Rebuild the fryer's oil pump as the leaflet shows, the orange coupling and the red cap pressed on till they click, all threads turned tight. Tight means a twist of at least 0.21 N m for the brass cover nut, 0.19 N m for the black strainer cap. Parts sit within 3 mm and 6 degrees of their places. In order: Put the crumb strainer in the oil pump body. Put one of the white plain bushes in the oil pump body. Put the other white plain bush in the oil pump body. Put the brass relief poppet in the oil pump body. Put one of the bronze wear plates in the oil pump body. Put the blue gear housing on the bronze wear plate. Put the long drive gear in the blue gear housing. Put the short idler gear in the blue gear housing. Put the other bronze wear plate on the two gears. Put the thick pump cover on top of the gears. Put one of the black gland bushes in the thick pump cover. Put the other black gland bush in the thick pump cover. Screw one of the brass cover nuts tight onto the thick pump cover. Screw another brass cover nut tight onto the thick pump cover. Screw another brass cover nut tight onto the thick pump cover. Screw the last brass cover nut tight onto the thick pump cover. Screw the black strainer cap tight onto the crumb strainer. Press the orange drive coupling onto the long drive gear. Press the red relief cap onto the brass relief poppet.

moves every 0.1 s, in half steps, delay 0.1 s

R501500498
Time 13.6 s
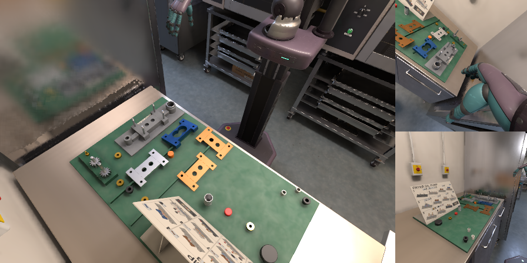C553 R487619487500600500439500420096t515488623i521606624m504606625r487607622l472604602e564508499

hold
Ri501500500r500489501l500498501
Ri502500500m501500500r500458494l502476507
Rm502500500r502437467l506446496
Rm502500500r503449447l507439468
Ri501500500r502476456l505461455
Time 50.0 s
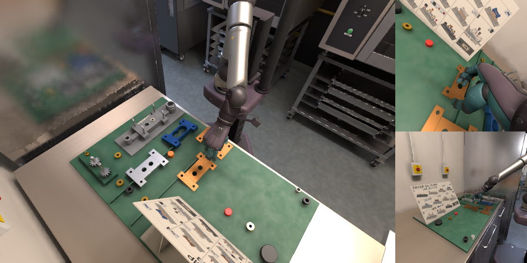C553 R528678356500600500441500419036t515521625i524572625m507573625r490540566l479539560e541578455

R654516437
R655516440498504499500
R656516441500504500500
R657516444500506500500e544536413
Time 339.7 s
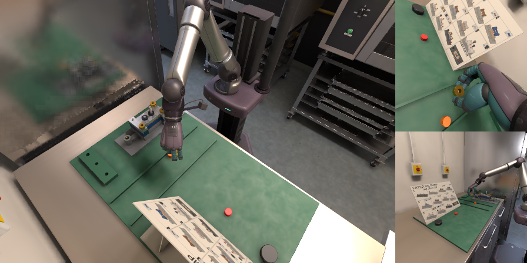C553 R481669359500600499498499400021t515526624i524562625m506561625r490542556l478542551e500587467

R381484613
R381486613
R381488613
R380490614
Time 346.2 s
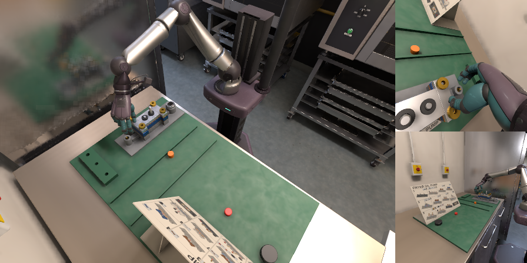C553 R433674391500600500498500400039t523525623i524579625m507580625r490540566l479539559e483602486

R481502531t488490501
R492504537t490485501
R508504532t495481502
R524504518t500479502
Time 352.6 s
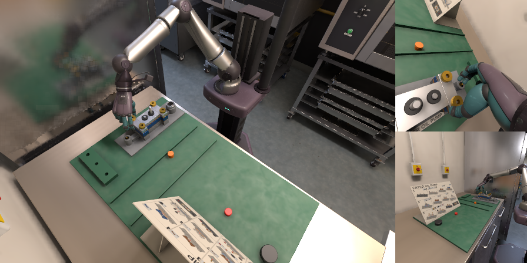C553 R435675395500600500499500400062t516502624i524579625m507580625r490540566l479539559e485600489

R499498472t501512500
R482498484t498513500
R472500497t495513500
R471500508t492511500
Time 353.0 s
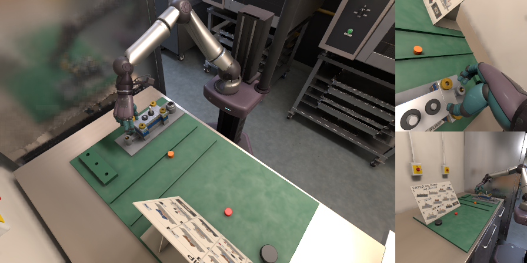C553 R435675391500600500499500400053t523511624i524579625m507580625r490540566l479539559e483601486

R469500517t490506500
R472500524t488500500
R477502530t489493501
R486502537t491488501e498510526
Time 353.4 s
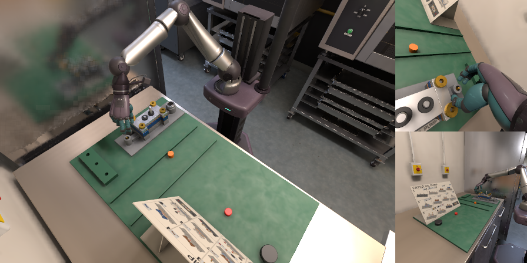C553 R431674392500600500498500400036t516529623i524579625m507580625r490540566l479539559e482602486

R503502535t495484502
R519504525t500482501
R528502509t504485501
R528500496t506491500
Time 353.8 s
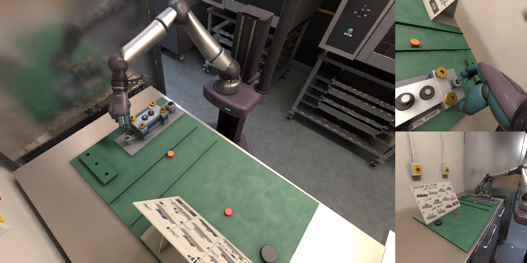C553 R431675396500600500499500400052t507513624i524579625m507580625r490540566l479539559e483602490

R525498487t507497501
R523498483t507502501
R520498477t507506501
R513498470t505511500
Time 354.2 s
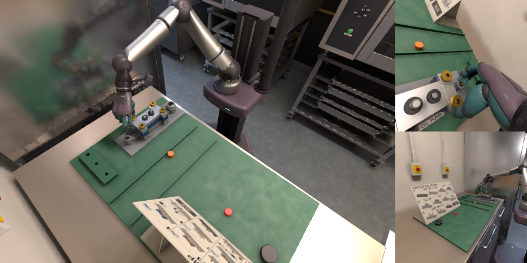C553 R435675395500600500499500400063t513501624i524579625m507580625r490540566l479539559e484601489

R499498472t504514500
R485498481t501517500
R474498495t497517500
R471500508t494510499
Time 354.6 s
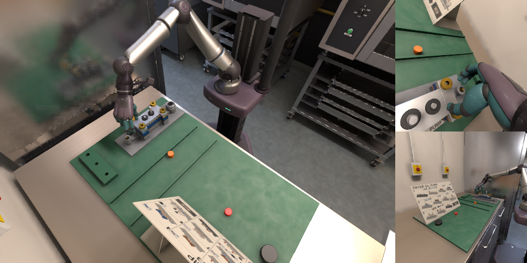C553 R435675391500600500499500400052t523513624i524579625m507580625r490540566l479539559e483602486

R471498515t491508499
R471500521t489502500
R477502527t489495501
R486504537t490490501
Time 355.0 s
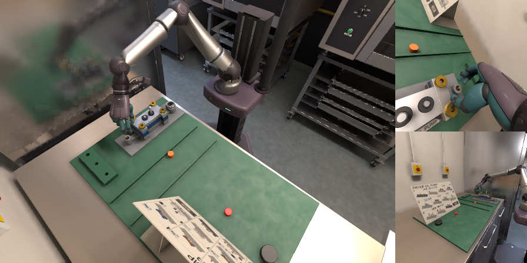C553 R431674392500600500498500400036t519529622i524579625m507580625r490540566l479539559e482603487

R500504536t491485502
R518504526t496481502
R527502513t501480502
R529502505t505477502
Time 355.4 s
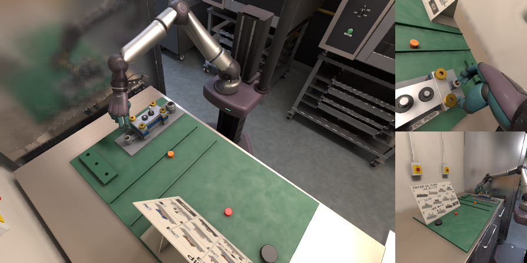C553 R431675395499600500499500400036t504529622i524579625m507580625r490540566l479539559e483602489

R530504497t508474503
R530504493t515472503
R527504488t519472503
R522506481t524473502
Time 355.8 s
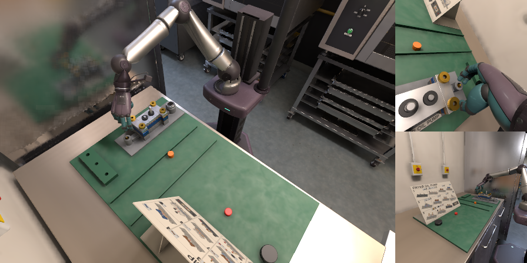C553 R433674393498600500500500400043t496521621i524579625m507580625r490540566l479539559e484601489

R512508481t529477502
R495514486t533487501
R478514496t524501500
R475514506t515507500
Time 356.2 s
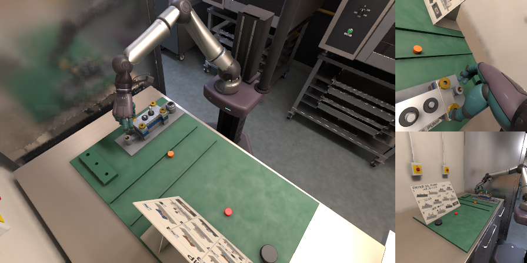C553 R434673391499600502499502400070t521494623i524579625m507580625r490540566l479539559e483601486

R475506513t505511501
R478498519t497512501
R482498524t492513501
R487500530t490513501
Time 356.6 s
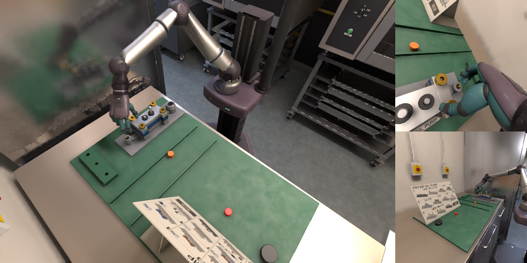C553 R431675393500600501499501400061t538503623i524579625m507580625r490540566l479539559e482603487

R497500533t485512502
R508500532t482510502
R513500525t480506501
R509500517t480503501
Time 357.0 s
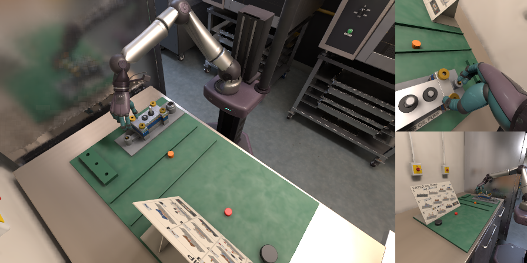C553 R432675397500600500498500400049t532515624i524579625m507580625r490540566l479539559e484601490

Rt484504500
Rt485504499
Rt490504499
hold
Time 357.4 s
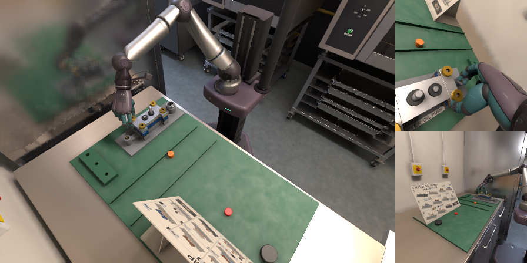C553 R432675399500600500498500400049t511515624i524579625m507580625r490540566l479539559e485601491

R502496497
R508496486t501502500
R514498475t503502500
R520498470t505503500
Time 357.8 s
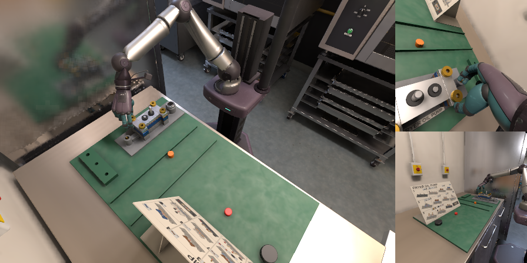C553 R433675398500600500498500400051t507513624i524579625m507580625r490540566l479539559e485601490

R525498471t507507500
R521498469t509511500
R515498464t512516501
R501498466t514520501
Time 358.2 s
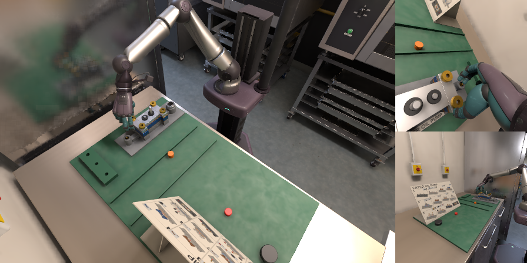C553 R434675395499600501499501400062t504502623i524579625m507580625r490540566l479539559e484601488

R489498474t516525500
R487498485t516530499
R488498493t514534498
R487498497t512536497
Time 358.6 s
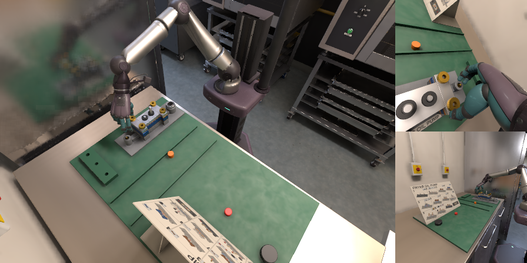C553 R431675394500600501499501400067t514498624i524579625m507580625r490540566l479539559e483602487

R489498501t509536497
R494498508t506536496
R502498514t503536496
R516498509t502535495
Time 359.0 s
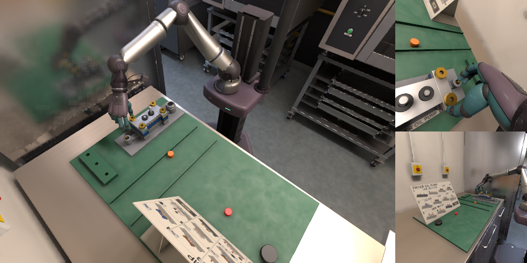C553 R429675396500600501499501400058t521506624i524579625m507580625r490540566l479539559e482603488

R527498501t500533495
R531498489
R531498479t502528494
R532498472
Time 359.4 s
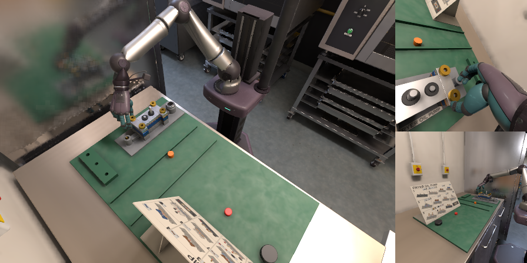C553 R432675398499600501499501400050t513515624i524579625m507580625r490540566l479539559e484601490

R531498466
R527498458t511529495e495502486
R518498453t514531495
R506498456t516535495
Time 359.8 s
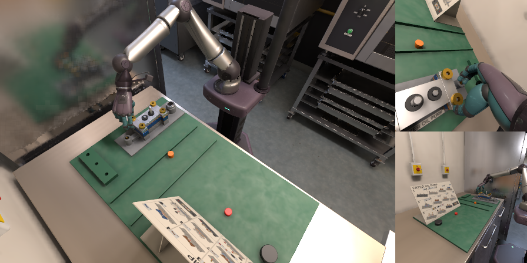C553 R434675396499600501498501400058t506507624i524579625m507580625r490540566l479539559e484601488

R494498468t518539494
R490498477t518542494
R489498484t516544493
R490498490t513544492
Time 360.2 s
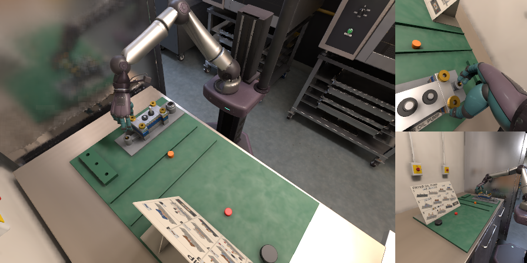C553 R431675394499600501499501400064t514501624i524579625m507580625r490540566l479539559e482603487

R490498497
R495498504
R503498510t505540492
R516498505t502538492
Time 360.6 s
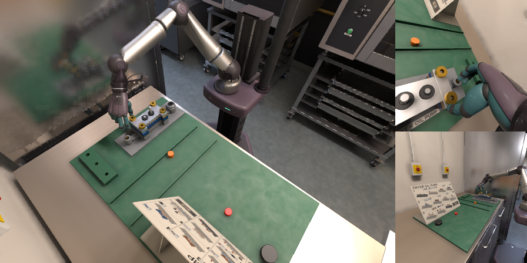C553 R429675396500600501499501400056t522509624i524579625m507580625r490540566l479539559e482603489

R528498496t501534493
R532496484t501530493
R533496477t503528494
R533496470t505527495
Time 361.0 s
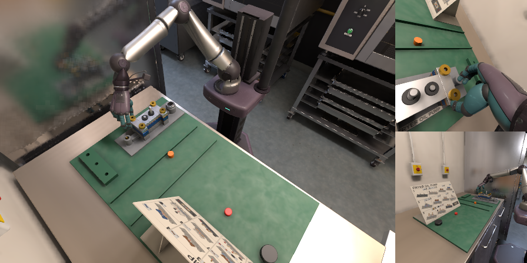C553 R431676398499600501499501400049t514515624i524579625m507580625r490540566l479539559e484602490

R532496464t508527495
R527498458t510528495
R519498452t513530495
R506498456t516532496
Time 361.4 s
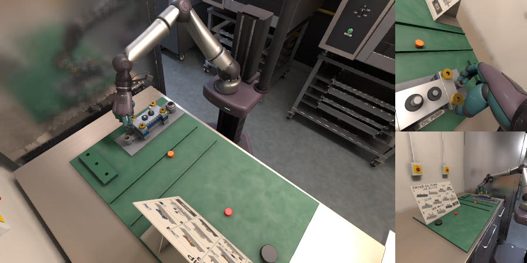C553 R434675396499600501498501400058t506506624i524579625m507580625r490540566l479539559e484601488

R494498468t518536496
R490498477t518540495
R488498486
R489498491t513543494
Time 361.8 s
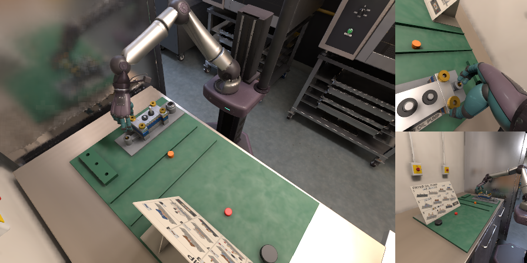C553 R431675394499600501499501400064t514500624i524579625m507580625r490540566l479539559e482602487

R490498497t510543493
R495498506t507543493
R503498512
R517498513t502538492
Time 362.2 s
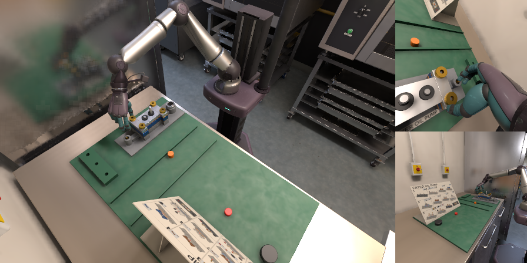C553 R429675396500600501499501400056t521509624i524579625m507580625r490540566l479539559e482603488

R527498511t501534492
R526498502t501530493
R520496497t503526494
Rt505523495
